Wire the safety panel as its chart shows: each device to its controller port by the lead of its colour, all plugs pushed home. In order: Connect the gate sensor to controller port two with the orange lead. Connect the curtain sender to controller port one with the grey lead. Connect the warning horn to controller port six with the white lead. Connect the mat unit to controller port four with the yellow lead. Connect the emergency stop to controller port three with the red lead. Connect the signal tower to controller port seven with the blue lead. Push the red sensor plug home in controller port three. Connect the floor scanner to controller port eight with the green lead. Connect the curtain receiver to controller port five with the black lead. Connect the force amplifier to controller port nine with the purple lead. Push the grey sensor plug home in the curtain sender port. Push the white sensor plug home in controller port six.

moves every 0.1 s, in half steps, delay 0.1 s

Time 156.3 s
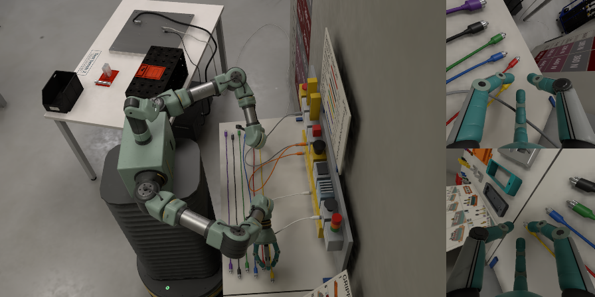C552 R497924427502566425497575566028t500478647i519511646m481511647e469849418 L493924599499567575499425567027t500521647i518489647m481489646e474843607

L498512494498498500500
hold
hold
hold
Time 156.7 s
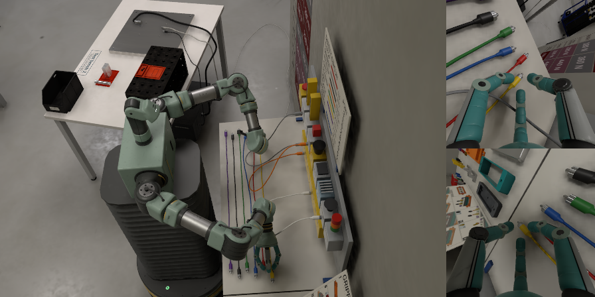C552 R497927427501567426498574567028t500478647i519511646m481511647e469850417 L493927598498567574498426567027t500521647i518489647m481489646e474845606

R516510484 L514510514
R531522469498500498500 L525520526
R533528469 L527524527
R520522484 L520520514
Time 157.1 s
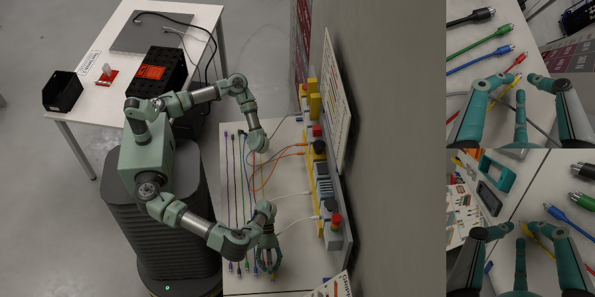C552 R500930424501567425498575566028t500478647i519511646m481511647e468854416 L496929600498567574498426567027t500521647i518489647m481489646e473848608

R512516498 L512516504
R510512502 L512514500m500499501
R514510500 L514512500
R516508500 L518510500
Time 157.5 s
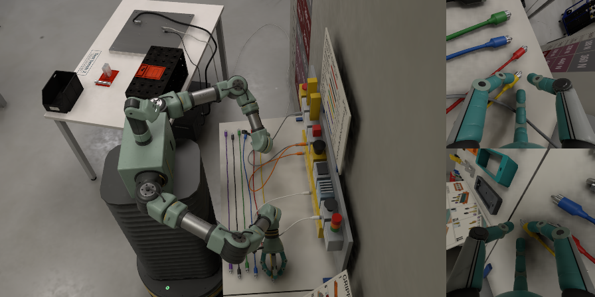C552 R503933423502566425499575566028t500478647i519511646m481511647e468857418 L499933601498567574498426567027t500522647i519490647m480489647e473851607

R516506502 L518506502i501499500m501499500
R512504502 L512504500
R502504504 L502504498
R494504504t500502500i498499500m502499500 L494506496i499500500m502500500
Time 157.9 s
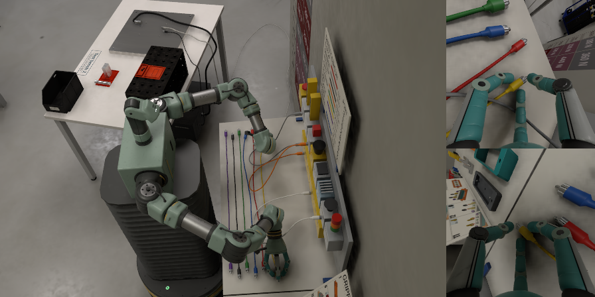C552 R506935423502566425499575566027t500478647i519511646m481510646e468859419 L502934601498567574498426567028t500522647i519489647m481489647e473853606

R492506504t500504499i496499499m504498499 L492506498t500496499i495503498m506503498
R494506504t500508497i491496497m510496496 L494506498t500491497i489505496m512506495
Rt500512494i486494493m515493492 Lt500487494i485508492m516508491
Rt500498501i501503502m498503502 Lt500502501i502498502m498497502
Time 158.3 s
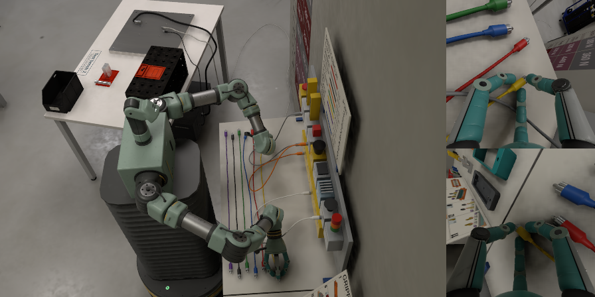C552 R506936424502566425499575566015t500484645i515506644m486506644e469860419 L502936601498567574498426567015t500516645i514493645m486494645e474854606

Ri503505503m496505503 Li504496503m496495503
Rt500495503i502505502m498504502 Lt500505503i501497502m499496502
Rt500504498i494500498m506499498 Lt500495498i493501497m507502497
Rt500511495i488496494m512495494 Lt500489495i487506493m514506493
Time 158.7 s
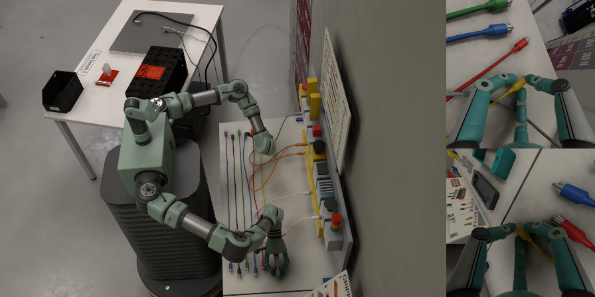C552 R506936424502566425499575566018t500482646i515506645m485506645e469860419 L502935601498567574498426567018t500518646i515493646m484493646e474854606

Rt500511495i486494493m514494493 Lt500488494i485507492m516507491
Rm514495493 Lm515506492
Lt500495498
R496494500i487496494 L498494500
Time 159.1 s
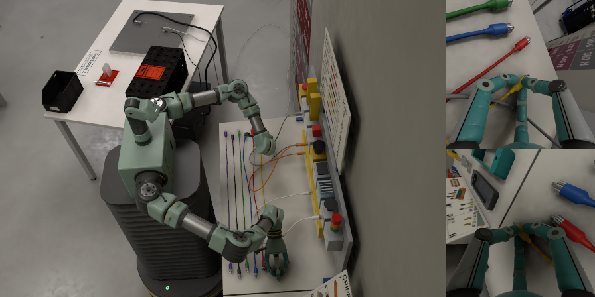C552 R506936424502566425499575566009t500490643i513504644m487504644e469860419 L502936601498567574498426567009t500510642i513495644m487495645e474854606

R498486500 L498486500t500495498
R498474502 L498476498
R498458506i486496493m514496493 L498458494
R496448510t500503499 L498450492
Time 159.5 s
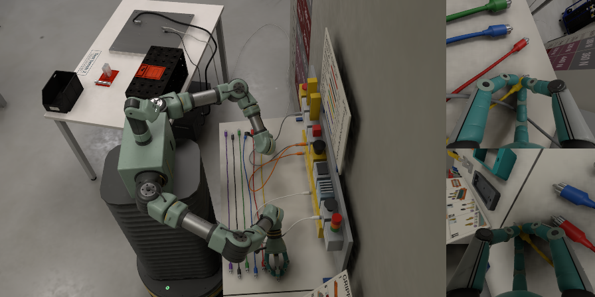C552 R506934424502566425499575566009t500490643i513504644m487504644e469857419 L502933601498567574498426567009t500510643i513495644m487495645e474851606

R498458510e502480500 L498458492
hold
R498494502500500500500
Ri486497493
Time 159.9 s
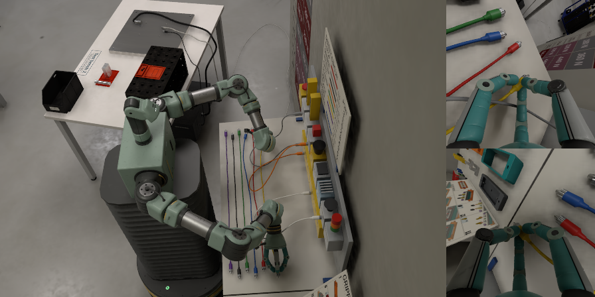C552 R506928425502566425499575566009t500490643i513504644m487504644e469854418 L502927599498567574498426567009t500510643i513495644m487495645e474847605

hold
Rm515497493
hold
hold
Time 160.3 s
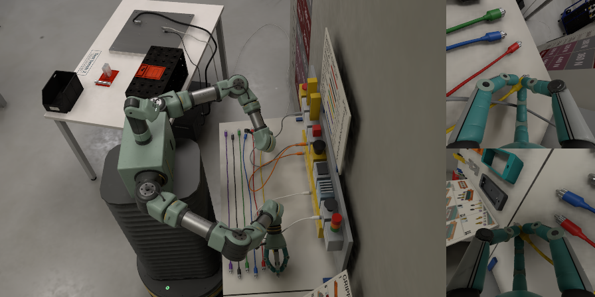C552 R506928425502566425498575566009t500490643i513505644m487504645e469854418 L502928599498567574498426567009t500510643i513495644m487495645e474847605

L498496498
hold
Rm515497492
Ri485497493
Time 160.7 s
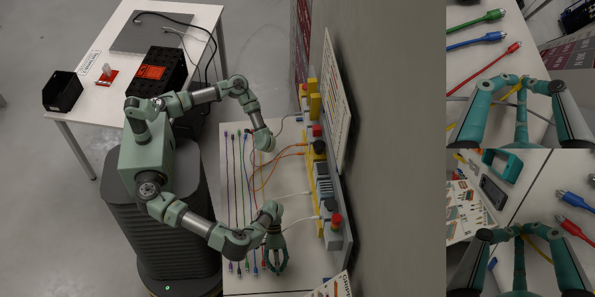C552 R506928425502566425499575566009t500490643i513505644m487505645e469854418 L502927599498567574498426567009t500510643i513495644m487495645e474847605

hold
hold
Rt500502499
Rm516497492
Ri485497492
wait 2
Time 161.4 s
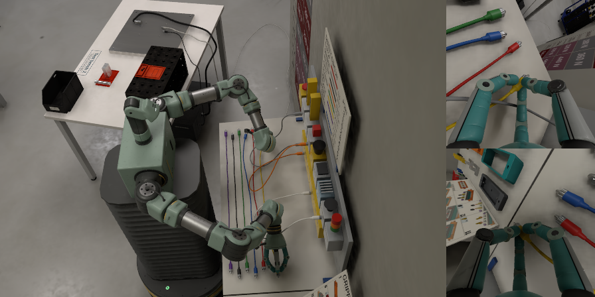C552 R506928425502566425499575566009t500490643i513505644m487505645e469854418 L502927599498567574498426567009t500510643i513495644m487495645e474847605

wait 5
Ri484498492m516498492
hold
hold
hold
hold
Ri484497492
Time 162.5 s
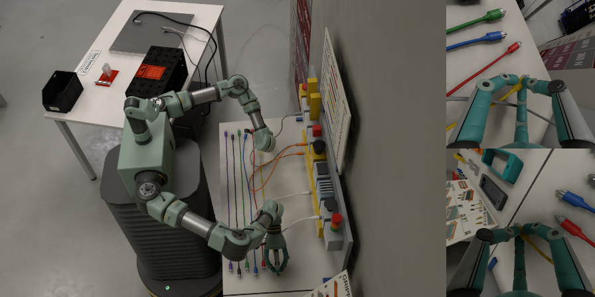C552 R506928425502566425499575566009t500491643i512505644m487505645e469854418 L502927599498567574498426567009t500510643i513495644m487495645e474847605

Rt500501500m517498492
hold
R496494502 L496496500
R480486504500496500500m517497491 L480486498500502500500
R462472507500492500500 L462472493500506500500
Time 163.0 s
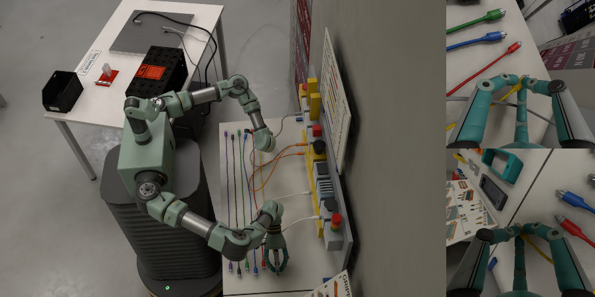C552 R505927425503566425498575566009t500490643i512505644m487505645e469853418 L501927599498567574498426567009t500510643i513495644m487495645e474846605

R434452511500488500500e494480490 L434452489500512500500e494456514
R412436514502484500500e487436474 L412436484500518500500e492440516
R398428516502482500500 L396428482500520500500
R396426516502480502500 L396428480500520500500
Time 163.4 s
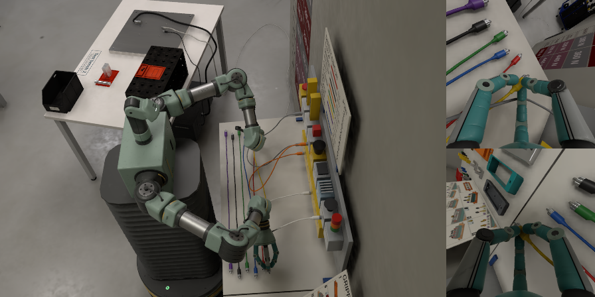C552 R492918427510567426492574567009t500490643i512505644m487505645e466843413 L488918596506567574505426567009t500510643i513495644m487495645e473836608

R412428520500478502500 L414432474500522502500
R438430525500474502500e496442504 L441440467500526502500
R473436533500468502500 L475454458500532502500
R503440540500462502500 L505464448500540502500
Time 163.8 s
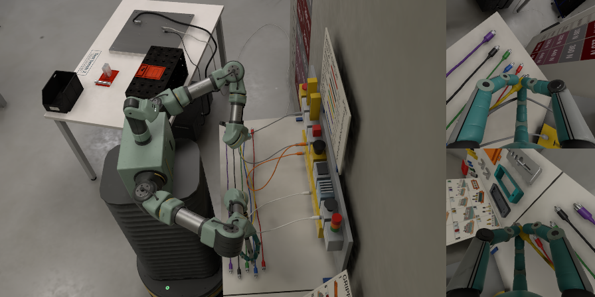C552 R480906432521567429481574565009t500490643i512505644m487505645e465831413 L476907591517567572516426566009t500510643i513495644m487495645e473824603

R523442542500458502500m518497491 L525470440498544502500e507494472
R531442545500456502500 L533472439498546502500e506502482
R533442545502454502500 L533474439498546502500
R533440545502454500500 L535474441498546502500
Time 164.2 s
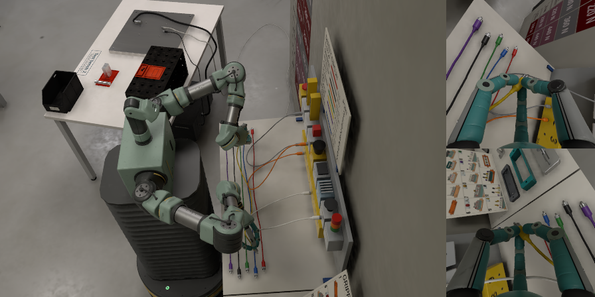C552 R486896439538568438463573558009t500490643i512505644m487505645e464826413 L482902580535569564534427559009t500510643i513495644m487495645e474823599

R533442545502454500500t500500499 L535474441498546500500
R533442545500454500500e486496484 L535474441498546500500
R535442545502454502500i483497491 L535474441498546500500
R535442545502454500500t500500501 L535474441498546502500e500532518
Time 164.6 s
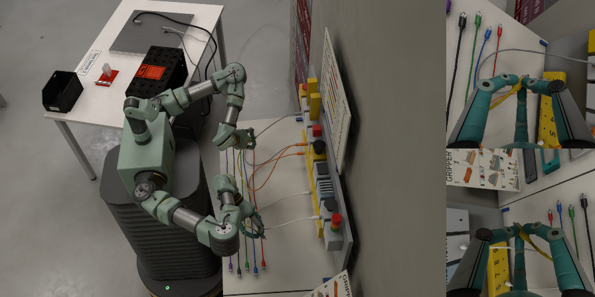C552 R493886448554569452448572545009t500490643i512505644m487505645e462825410 L490898568551569551550428548009t500510643i513495644m487495645e475824598

R533442545502454500500 L535474441498546500500e501542528
R533444545502454500500m518498491 L537474441498546500500
R535444547500456500500 L539476445498546500500
R539450553500456500500 L541484449498544500500
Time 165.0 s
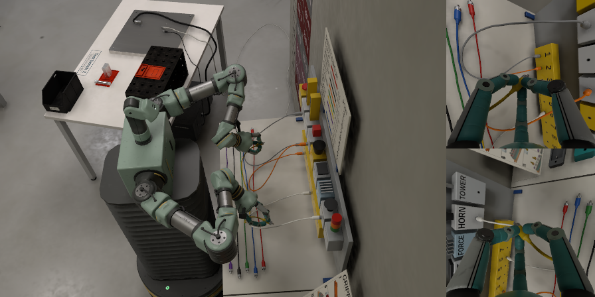C552 R499877456564570469437571530009t500490643i512505644m487505645e459829405 L497894557562570534562429533009t500510643i513495644m487495645e475831602

R545458565500460496500 L547500461498540498500
R554468579500462494500 L556516475498534496500
R562480593500468492500 L566534489500526496500
R570488603498470490500i483498492 L572546499500522494500
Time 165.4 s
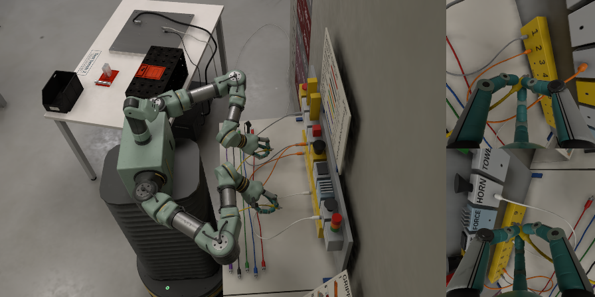C552 R509871469571569485433573515009t500490643i512505644m487505645e463835409 L507896551569570519567429519009t500510643i513495644m487495645e473847609

R572494609498474490500e555554573 L574554503502520492500
R572498607498476490500 L574556503500520492500
R570506601500480490500i483497491e544572581 L574552495500516494500e486548516
R568514593500484492500e538568579 L572546485500512496500e492544492
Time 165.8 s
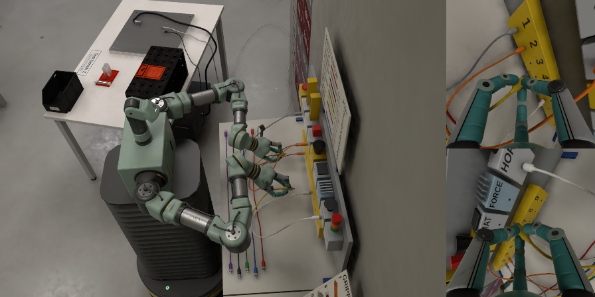C552 R523871488576565495436576504009t500490643i513506644m487505645e472843422 L521906551573568512567426511009t500510643i513495644m487495645e469861613

R563526573500492494500 L565542467500506496500e507534464
R553534553 L555542451
R541534529500500496500i483498491 L543542439
R532530513 L533542437
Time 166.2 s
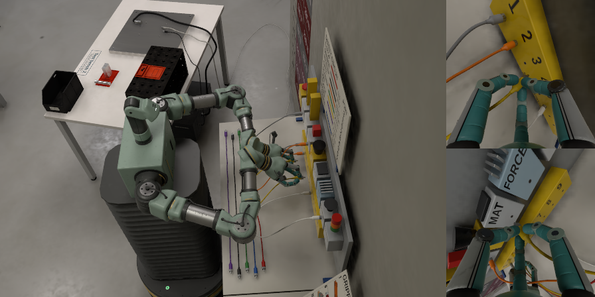C552 R534876499578563498437578502009t500490643i513506644m487505645e476852433 L532914544574567511566425509009t500510643i513495644m487495645e471867605

R522524502 L523540448
R516516500 L515532464500498500500
R506508500 L508520482
R502502500
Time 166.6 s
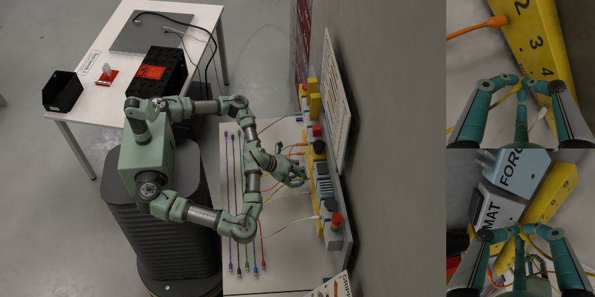C552 R538880499578562498438578502009t500490643i512506644m487505645e476856434 L536920536574567511566425509009t500510643i513495644m487495645e473871597

hold
hold
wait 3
R496496500t500499500
hold
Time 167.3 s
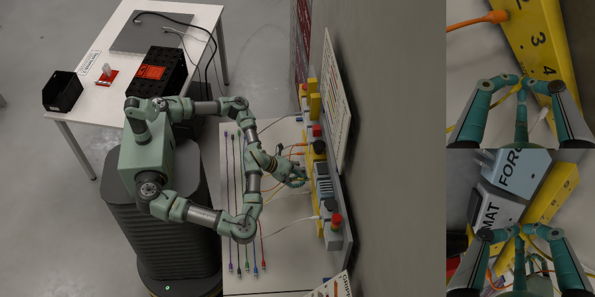C552 R538880499578562498438578502009t500490643i512506644m487505645e476856434 L536921536574567511566425510009t500510643i513495644m487495645e473871596

hold
hold
R506494500500498504500t500503499i480496489m521496488 L508496500500502502500t500493497i484507491m517507491
R516492502500496510500t500505498i478495487m524495486 L516496500500504506500t500491495i481509489m520509488
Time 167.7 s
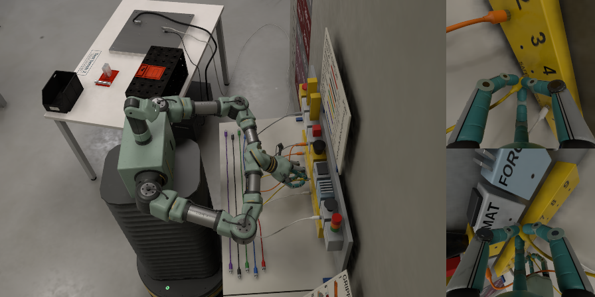C552 R538880499578562498438578502009t500490643i512505644m487505645e476856434 L537921536574567511566426509009t500509643i513495644m487495645e473871596

R520492502i477494486m524494485 L520494500t500490495i480509488
R516494502t500504498 L516496500m521509487
R512498502 L512496500
R510496500 L512496502
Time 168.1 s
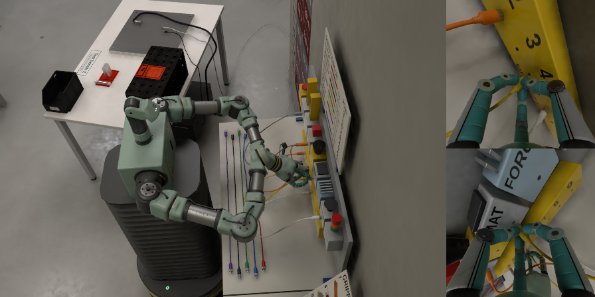C552 R541880500575566499434575501008t500491643i512505644m487505644e476854435 L540921536572569510568427508007t500508643i512496644m487496645e473869596

R510498500 L510496502i480509488
R512498498i477495486m524495486 L512498502
R512500500m523495486 L512500504
R512500498i478495487m523495487 L512500504
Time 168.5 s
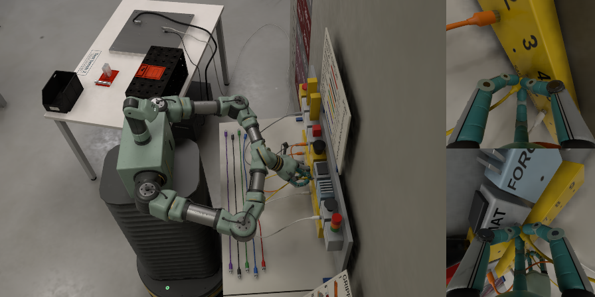C552 R542879500575566499434575501008t500492642i512506644m487506644e477854435 L541920536572569510568427508007t500507642i513496644m487495645e474869595

Rt500502499
R510500498
L508500504
hold
Rm523494486
R506500498t500501500i484494491m517494491
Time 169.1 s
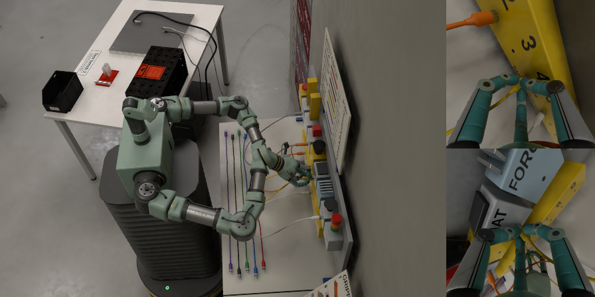C552 R543879500575566499434575501008t500492642i512507644m487506644e477855436 L542920536572569509568427508007t500507642i513496644m488494645e474869595

R502498498i494498498m506498498 L502498502t500497499i485505493m515507492
R498496498500500500500t500499500i501500500m499500500 L498498502500500498500t500507502i496499499m503501498
Rt500498500i501501500m499501500 Lt500513504i504494502m495496501
R496498500500500498500t500496500i502501500m498501500 L498498502t500514505i505493502m494495502
R488500500500500490500t500497500 L490500500500502490500t500509503i506493502m495495502
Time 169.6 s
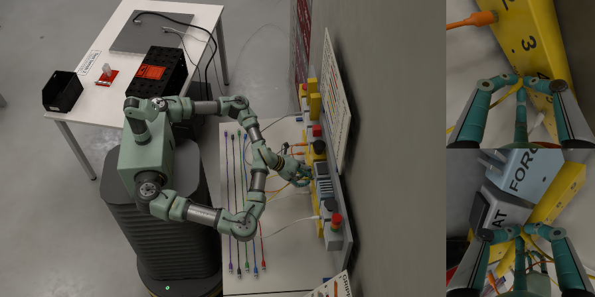C552 R543880500575566499434575501013t500490643i515508644m485507645e477854435 L542921536573568509568427508020t500518646i515492646m484491646e474869595

R478502502500498482500 L478502500500506482500t500503501i504497501
R472506501500498476500 L472506499501508474500i501499500m499499500
R472506501500498476500i498499500 L472506501503506472500i500501500
R476510502500498476500t500499501m501500500 L478508502503506472500
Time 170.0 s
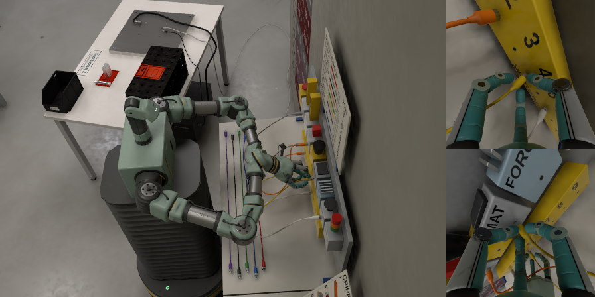C552 R540881500583556500444583500015t500488642i515508645m484508645e475859433 L539921536581558507558419506027t500521647i519489647m481489647e471874598

R480508500501498474500i499500500 L482510500503506472500
R482510500501498474500t500497501i501501500m500501500 L484510500501508472500
R482508502499498474500t500493503i503502502m498502501 L484510500501508472500t500497500i497502500m503502500
R486506502498498476500t500498502i498499500m503499499 L486506502501508472500t500496498i495503498m505503498
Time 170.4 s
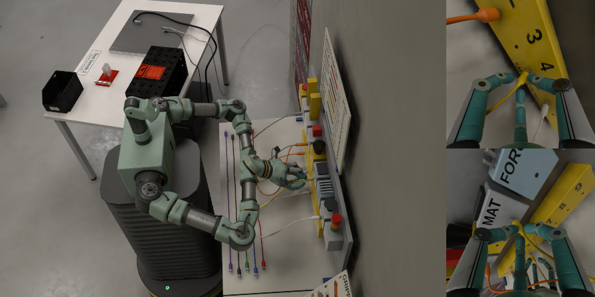C552 R537882500590543502457590500017t500485644i515508645m485508645e473865430 L536923536590544504543410503026t500521647i518490647m482489647e468880600

R492506502498498476500t500497503i501501502m500501502 L490504500501506474500t500497500i497501500m503502500
Rt500502499i496498498m505497498 L494502500500504482500t500495498i494503497m506503497
R498500500500500492500t500499501i501501501m498501501 Lt500500501i500500501m499500501
Rm499501501
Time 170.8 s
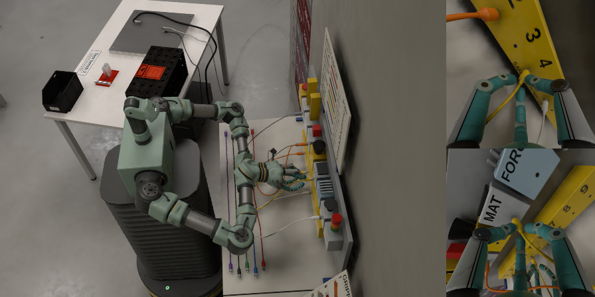C552 R536883500594533502467594499015t500484645i514508645m487507645e471869430 L535924536595532501532405501015t500516645i513492645m487492645e466883601

Rt500502501i499500501m501499501 Lt500498501i499500501m500501501
Rt500504500i497498501m503498501 Lt500496500i496502500m503502500
Rt500505500m504497500 Lt500495500m504502500
Rt500503500i496498500m504498500 Lt500495500i496502500m504502500
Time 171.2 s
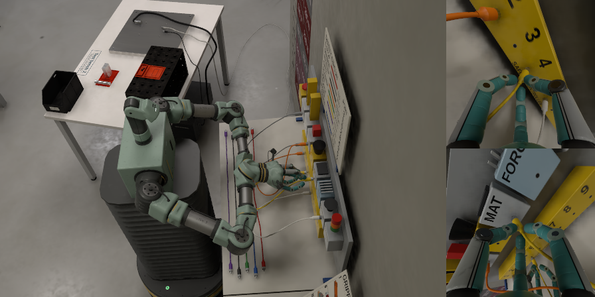C552 R536883500594533502467595499012t500486647i513507647m488507647e471869430 L535924536595532501532405501012t500514647i512493646m487493646e466883601

Rt500502499i498499499m502499499 Lt500501500i497502500m504502500
Rt500507497i492496496m508496496 Lt500496498i496503498m504502498
L498496500t500493497i492505496m507504497
R500492500 L500490500t500492497i492505495m506503496
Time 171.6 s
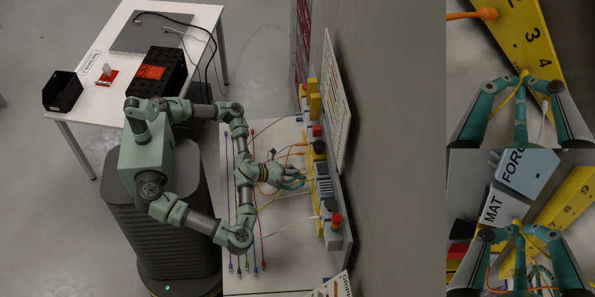C552 R536883500594533502467595499005t500490646i510506646m492505645e471869430 L535924536595532501532405501005t500511646i509494646m491495646e466883601

R502488500i493496496m505497497 L504486502i491505495m507504496
R508488498t500503498i492495495m507496496 L510488502t500494497i491506494m508504495
R514492498t500504498i491494495m508496496 L516494504t500494497i490506494m509505495
R520498498t500505498i490494495m509495496 L520498504t500493497i489507494m510505495
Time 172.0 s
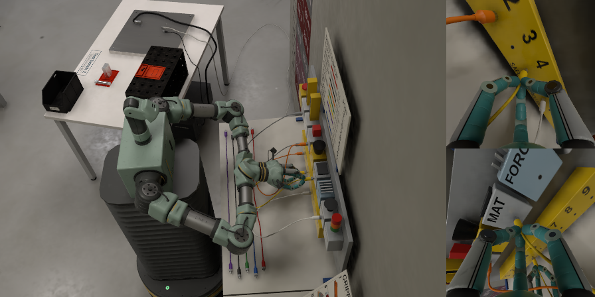C552 R537881500594533502467595499002t500492644i509506645m492504645e472868430 L536922536595532501532405501002t500508645i509495645m492496645e466882601

R524500498t500505498i489494494m510495495 L524500504t500493497i488507493m511506494
R524502498t500506497i488493493m510494494 L524500504t500492496i487508492m512506493
Rt500506497i487492493m512494493 Li486509491m513507492
R508502498t500507496i486492492m513493492 L510500502t500491495i485509490m514508491
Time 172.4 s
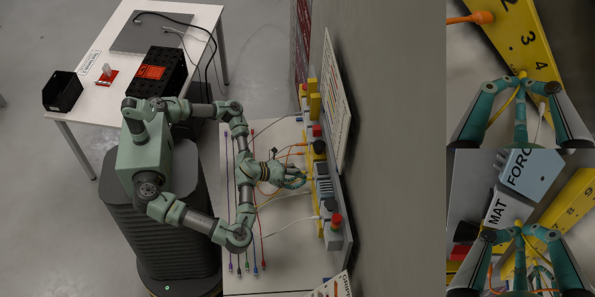C552 R538881500594533502467595499002t500493644i509506645m492504645e472867430 L537922536595532501532405501002t500507644i508494645m492495645e467881600

R498500498t500507496i485491491 L500498502e502496498
R498500500t500508495i484490490m515492490 L498498500t500490494i483511489m515509490e502496498
hold
Rt500510495i483490489m516491490
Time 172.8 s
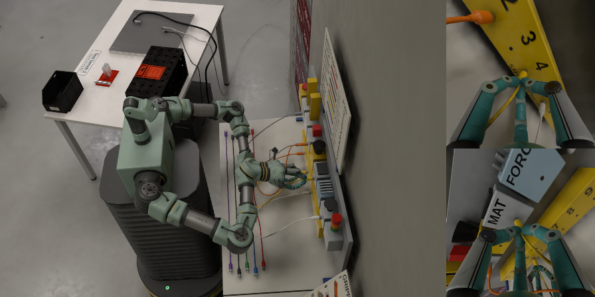C552 R538881500595533502467595499002t500492644i509505645m492503645e472867430 L537922536595532501532405501002t500508645i508495645m492496645e467881601

R500498500
hold
Rt500510494m516492490 Lt500489494
Rt500505497i489494493m510496494 Lt500495497i489506493m510505494
Rt500494500i501501498m498502499 Lt500506500i501500498m498498499
Rt500487502i509505501m490507501 Lt500513502i510495501m490494502
Rt500485503i510506502m488508502 Lt500514502i511493501m489493502
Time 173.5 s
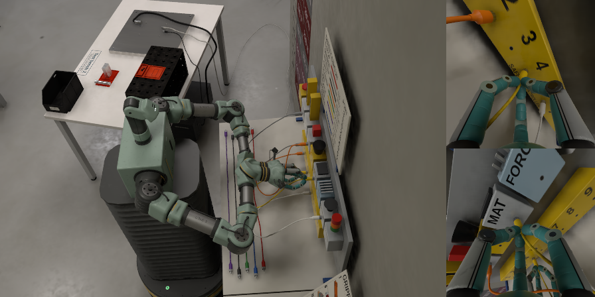C552 R538881500594533502467595499008t500488644i511506645m490505644e472867430 L537922536595532501532405501008t500512645i510494645m489494644e467881601

Rt500486503i509506502m489507502 Lt500512502i511494502m490494502
Rt500495501i504503501m495503501 Lt500504501i505497501m496497501
Rt500500499i501501500 Li501499500
Rt500502499 Lt500499500
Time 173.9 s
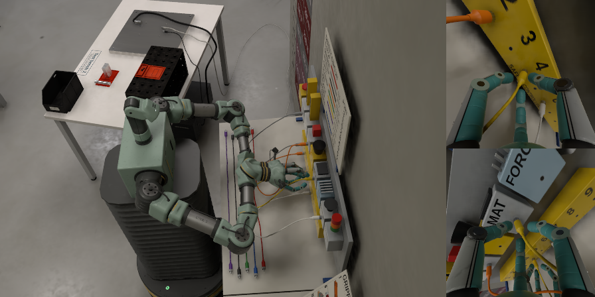C552 R538881500594533502467594499030t500476647i519511647m480511646e472867430 L537922536595532501532405501029t500523647i520489646m481489647e467881601

R496496500t500502500m501500500 L496498502
R494496500 L494496502
R490490500 L488492500
R484486500 L484484500
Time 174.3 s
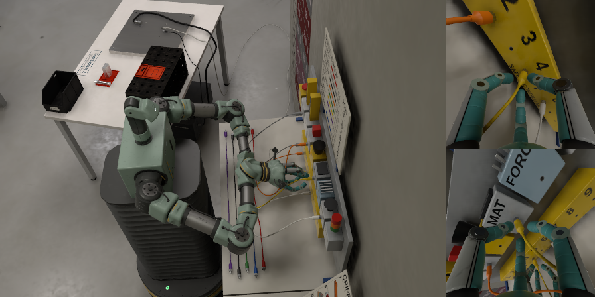C552 R538881500594533502467594499028t500478647i519511647m481511646e472867430 L537922536595532501532405501029t500522647i519489646m481489647e467881601

R476476498500502502500 L476474496500498504500
R468466491502506508500 L468464493500494508500
R454452477504512518500 L454448487498488516500
R445442461504518524500 L444438485496484524500
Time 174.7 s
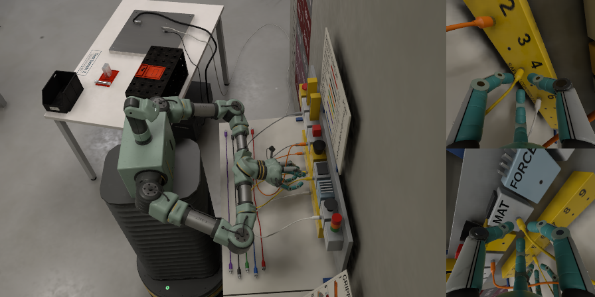C552 R533876498593537500463593501028t500478647i519511647m481511646e472866430 L532917535593537504537407503028t500522647i519489646m481489647e467882601

R437444437503520528500 L438432485495482528500e507508470
R438456417503520530500e493448456 L438436489495482530500
R438472397503518528500 L436440493497482526500
R438486391501516526500 L436444495498482524500
